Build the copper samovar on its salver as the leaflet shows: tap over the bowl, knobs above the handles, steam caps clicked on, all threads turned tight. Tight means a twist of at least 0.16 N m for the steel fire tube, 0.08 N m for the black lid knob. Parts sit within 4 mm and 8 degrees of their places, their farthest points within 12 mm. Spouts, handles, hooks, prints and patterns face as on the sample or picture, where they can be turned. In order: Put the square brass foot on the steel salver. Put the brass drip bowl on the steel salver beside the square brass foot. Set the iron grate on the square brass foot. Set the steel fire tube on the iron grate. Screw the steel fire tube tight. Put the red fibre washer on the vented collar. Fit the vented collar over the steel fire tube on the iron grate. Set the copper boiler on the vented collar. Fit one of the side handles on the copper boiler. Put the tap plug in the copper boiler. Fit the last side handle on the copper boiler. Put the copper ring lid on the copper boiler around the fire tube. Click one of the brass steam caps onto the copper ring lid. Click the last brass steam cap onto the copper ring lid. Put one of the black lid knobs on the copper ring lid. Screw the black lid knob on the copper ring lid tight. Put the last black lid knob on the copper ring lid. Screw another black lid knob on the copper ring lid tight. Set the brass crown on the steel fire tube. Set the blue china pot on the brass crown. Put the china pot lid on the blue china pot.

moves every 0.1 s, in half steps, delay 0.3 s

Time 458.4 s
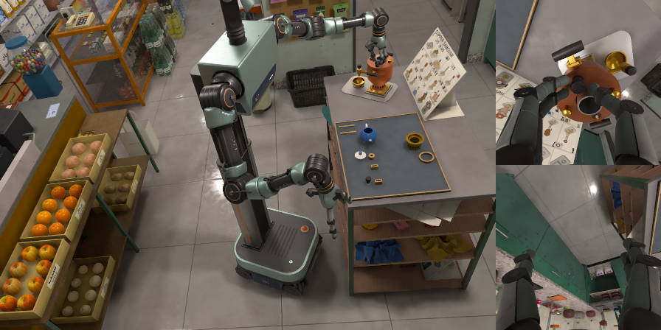C545 R529781452527596488542500591126t500425646i512574647m488574647e445761480 L614795698500600500443499582028t500523645i512479646m488478647e535730686

L496496500500390500500
L497496498500390500500
L497496498501390498500
L497498498501392498500
L496496500500392500500
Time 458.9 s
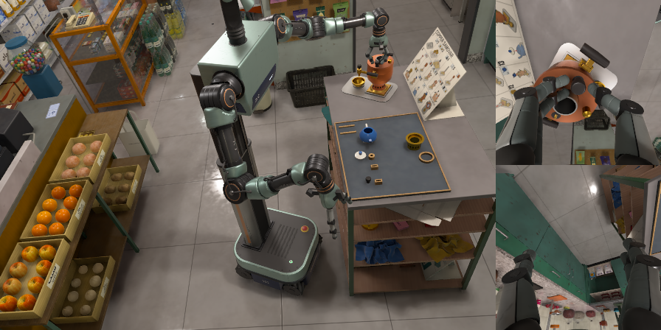C545 R529781452527596488542500591126t500425646i512574647m488574647e445761480 L614796698499600500400499499028t500523645i512479646m488478647e536730686

L498496499500392500500
L498498499500392500500
L498500499500392500500
L497500501500392500500
L497500501500392500500
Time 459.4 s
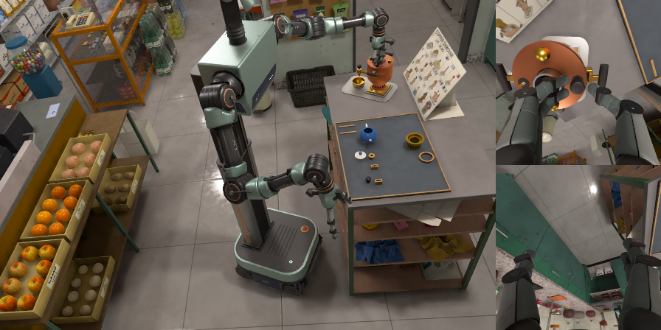C545 R529781452527596488542500591126t500425646i512574647m488574647e445761480 L614795698500600500446499416028t500523645i512479646m488478647e535730686

L497500498501398498500
L497500498501434498500i500498501
hold
L497496501
hold
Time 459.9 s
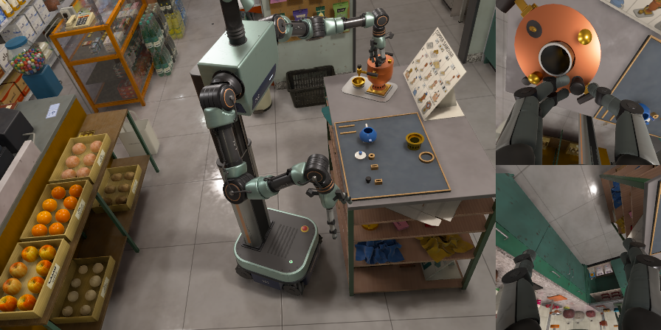C545 R529781452527596488542500591126t500425646i512574647m488574647e445761480 L614796697500600500539500408027t500523645i512479646m488478647e535731686

Lt500496500i500505500m500505500
Li500506500m500506500
L496498500500502500500t500496501
L496498500500506500500t500496501i500506500m500506500
L496498500500512500500t500495500i500506500m500506500
